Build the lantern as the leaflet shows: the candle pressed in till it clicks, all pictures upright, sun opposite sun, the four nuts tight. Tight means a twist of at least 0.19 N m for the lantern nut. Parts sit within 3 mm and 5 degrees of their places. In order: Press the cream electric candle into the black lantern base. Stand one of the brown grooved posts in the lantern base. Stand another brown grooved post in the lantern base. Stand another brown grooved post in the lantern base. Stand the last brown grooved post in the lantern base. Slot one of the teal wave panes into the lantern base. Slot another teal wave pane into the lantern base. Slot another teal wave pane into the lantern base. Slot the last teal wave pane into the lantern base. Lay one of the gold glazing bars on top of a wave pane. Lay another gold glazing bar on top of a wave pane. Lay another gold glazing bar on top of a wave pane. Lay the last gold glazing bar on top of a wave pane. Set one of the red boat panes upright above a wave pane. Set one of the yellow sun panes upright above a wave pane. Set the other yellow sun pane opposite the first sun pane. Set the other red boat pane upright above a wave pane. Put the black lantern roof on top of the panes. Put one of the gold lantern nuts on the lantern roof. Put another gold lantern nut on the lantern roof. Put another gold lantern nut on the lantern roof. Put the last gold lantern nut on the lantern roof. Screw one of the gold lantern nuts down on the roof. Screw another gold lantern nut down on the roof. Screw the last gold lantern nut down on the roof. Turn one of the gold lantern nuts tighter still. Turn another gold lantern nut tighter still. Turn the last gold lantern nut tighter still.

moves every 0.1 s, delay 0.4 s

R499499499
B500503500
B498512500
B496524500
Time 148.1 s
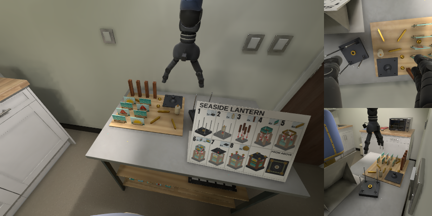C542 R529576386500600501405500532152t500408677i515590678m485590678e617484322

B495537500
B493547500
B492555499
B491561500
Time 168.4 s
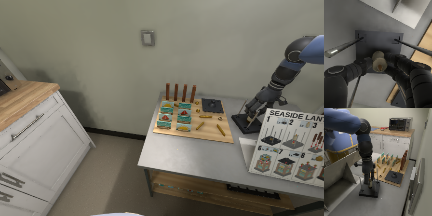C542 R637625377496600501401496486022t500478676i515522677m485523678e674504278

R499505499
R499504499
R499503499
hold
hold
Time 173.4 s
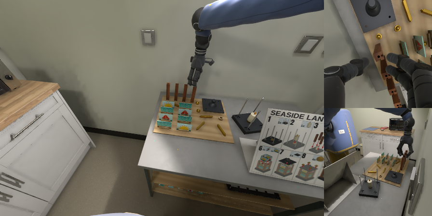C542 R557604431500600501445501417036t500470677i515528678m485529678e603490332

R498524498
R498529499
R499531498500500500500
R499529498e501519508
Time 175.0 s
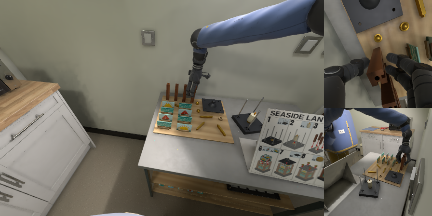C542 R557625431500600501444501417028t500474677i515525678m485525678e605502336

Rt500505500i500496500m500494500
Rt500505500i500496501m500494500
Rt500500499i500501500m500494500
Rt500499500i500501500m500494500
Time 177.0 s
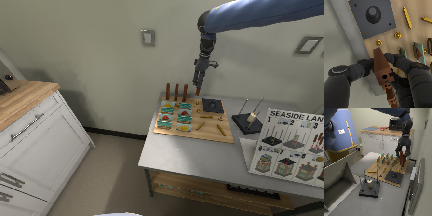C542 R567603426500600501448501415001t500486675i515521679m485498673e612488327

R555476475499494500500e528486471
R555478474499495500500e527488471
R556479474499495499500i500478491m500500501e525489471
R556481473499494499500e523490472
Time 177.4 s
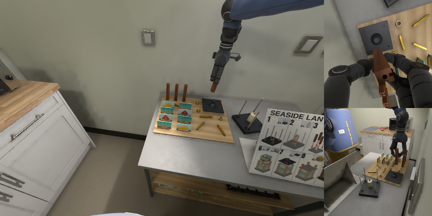C542 R589591416499600501454501411001t500486675i515521679m485498673e626478313

R556483474499494500500e522492472
R556486474499494500500e521494473
R556490474499494499500e520496475
R549495476499495499500e521503480
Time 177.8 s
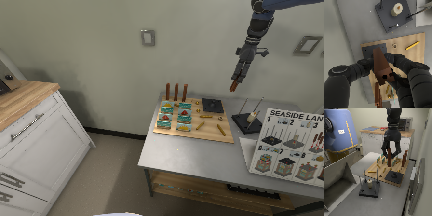C542 R616582404499600500463500407001t500486675i515521679m485498674e638472298

R540500480499496499500e524513486
R526505487e518516494
R513508494499499499500
R502505498
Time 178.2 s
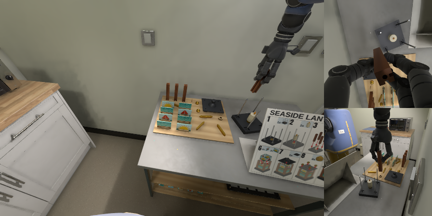C542 R636579395499600500470499405001t500486675i515521679m485498674e647470286

hold
hold
hold
R499500500499499500500
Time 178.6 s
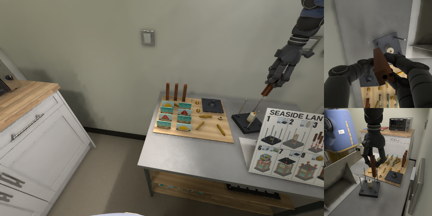C542 R644582391500600498472498404001t500486675i515521679m485498674e652474283

R499502501497499499500
R498503502496499499500
R498503502496499499500t500515494i500477491
R499504500
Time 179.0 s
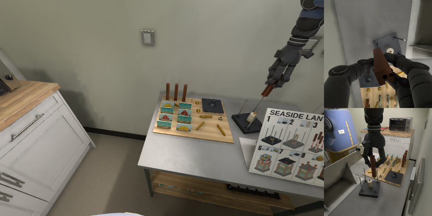C542 R644582391500600498473498404001t500486675i515521679m485498674e652474284

R499504499
R499503498
R499502499
hold
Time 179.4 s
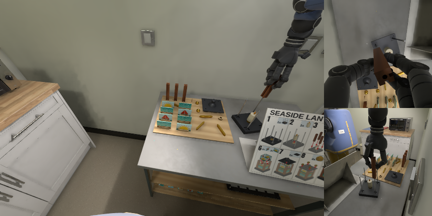C542 R644584392501600493474493404001t500486676i515521679m485498674e649474289

hold
hold
hold
R498504499i500476490m500501500
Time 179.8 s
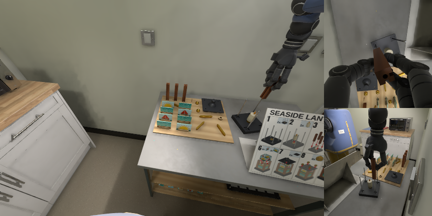C542 R644586392501600493474494404001t500486676i515521679m485498674e649475289

R498509499
R499513499
R499516500
R498524499
R498531499
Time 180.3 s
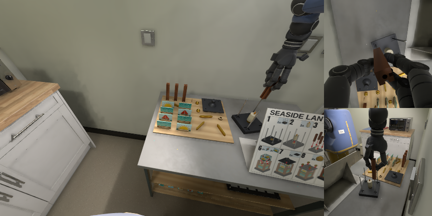C542 R644587392501600493474494404001t500486676i515521679m485499674e650476290

R499539499
R499541499e516533509
R498541498e516535509
R499536499
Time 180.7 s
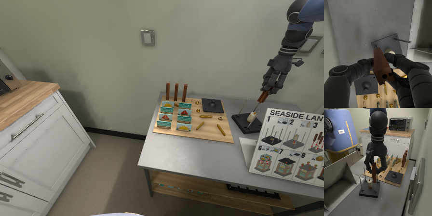C542 R644596392501600493474493404001t500486676i515521679m485499674e652482291

R499527499
R498516499
R498509498
R498507498
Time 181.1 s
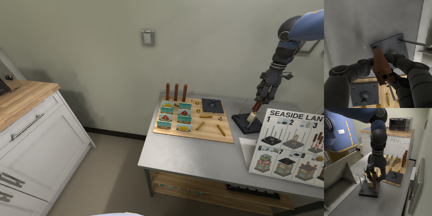C542 R644614392501600493474493404001t500486676i515521679m485499674e657494294

R499504499
R499504499
hold
hold
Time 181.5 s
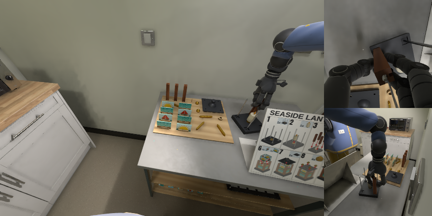C542 R644621392501600493474494404001t500486676i515521678m485499674e659497295

R499501499
R500499500t500514494i500478491
Ri500477490
R500499500i500476489
R500498501
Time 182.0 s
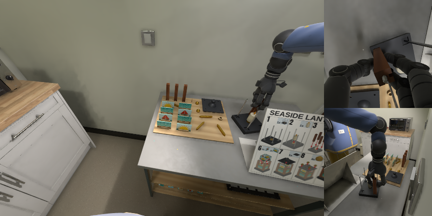C542 R644621392501600493474494404002t500486676i515521678m485499674e659497296

hold
hold
R500498500
R499499499
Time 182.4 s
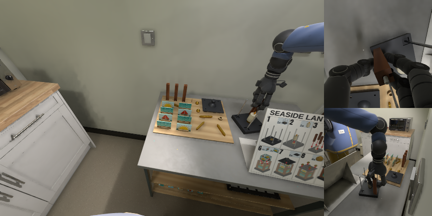C542 R644621393501600493474493404002t500486676i515521678m485500674e659497296

R498500498
R498501498
R498501499
hold
R499499499
hold
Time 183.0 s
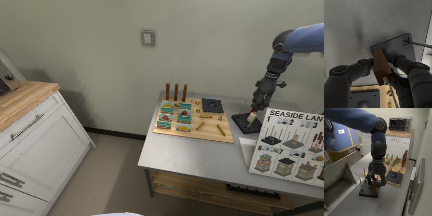C542 R644622392501600493474494404002t500486676i515521678m485500674e659497296

R499499499
Rt500510495i500481492
Rt500504499i500493498
Rt500499500i500501500m500501500
Rt500498500i500502500m500503500
Rt500497500i500503500m500504501
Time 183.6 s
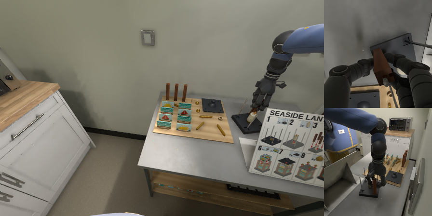C542 R644622392501600493474494404002t500486676i515521678m485500674e659498296

Rt500496500i500504500m500505501
Rt500490500i500508499m500519502
Rt500492500i500505499m500519502
Ri500501500m500516502
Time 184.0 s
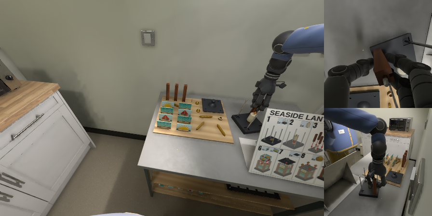C542 R644622392501600493474493404008t500482676i515524678m485502675e659498296

Ri500496501m500508502
Ri500495500m500504501
R499493500
R499485500
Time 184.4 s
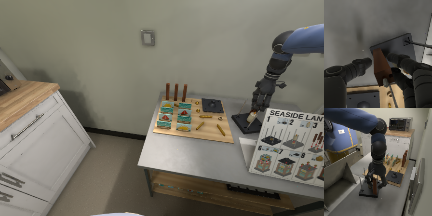C542 R644622392501600493474494404028t500474676i515529678m485520677e659498296

R498472499
R498462499m500501500e493482495
R499455499e491478495
R497455500e490480497
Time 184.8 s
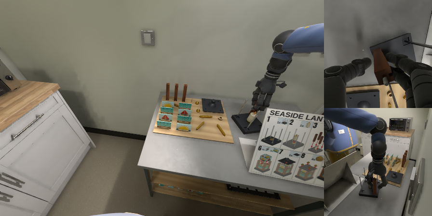C542 R644620392501600493474494404028t500474676i515525678m485524678e659496295

R489463504500499500500e488485502
R478474509500497500500
R462482515500495500500
R450485519501493500500
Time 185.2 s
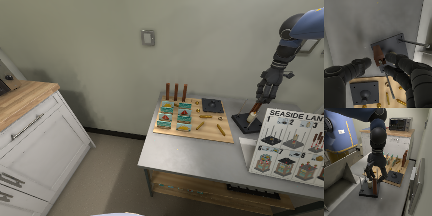C542 R644603392501600494474494404028t500474676i515525678m485525678e656487292

R443490521501492500500
R441493522501491501500e470497527
R440495523501491501500e468498528
R440496523502491501500e468500528
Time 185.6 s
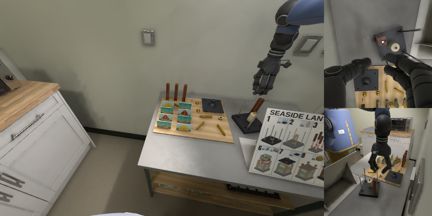C542 R630595398501600495480495402028t500474676i515525678m485525678e648483297

R440499523502491501500
R440500523502491501500
R441501523502491501500
R440502523502491501500
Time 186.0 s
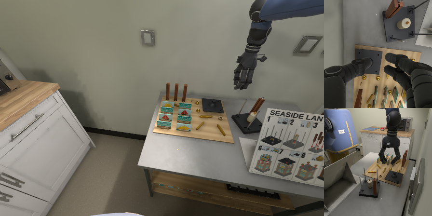C542 R603593409501600496495496400028t500474676i515525678m485525678e635481308

R440504522502491501500e461507527
R440505522502491501500e457507527
R441507522502492501500
R443510522502492501500
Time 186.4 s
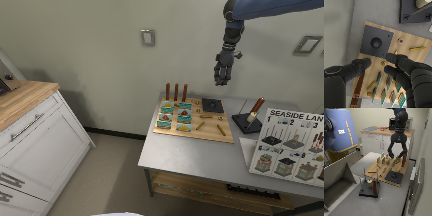C542 R578594419501600498508498400028t500474676i515525678m485525678e621482319

R452513519502493500500
R461514514502494500500
R475512508
R487510503501498501500
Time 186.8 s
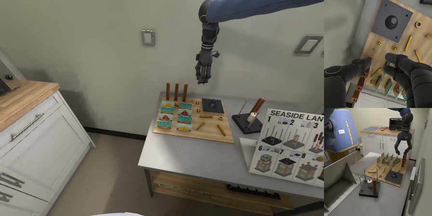C542 R555598429500600500520500402028t500474676i515525678m485525678e603485329

R495505501
hold
hold
hold
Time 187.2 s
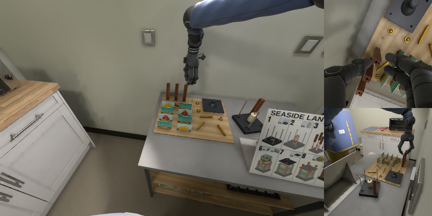C542 R546603432500600501524501403028t500474676i515525678m485525678e595490334

R499506499t500498500i500502500m500502500
R499514500
R499524500500500499500
R499530500i500501500
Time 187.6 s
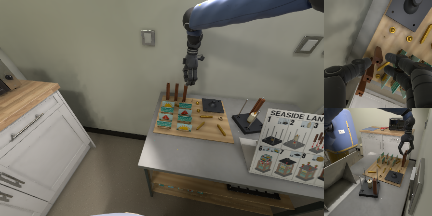C542 R546604432499600501525501403028t500474676i515525678m485525678e595490334

R499532499
R499530499500500500500
R499524498
R499516498e498511505
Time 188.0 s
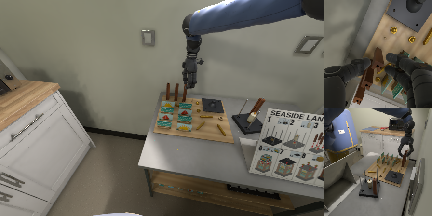C542 R546613433500600501525501403032t500472676i515526678m485526678e595496337

R499507499
hold
hold
hold
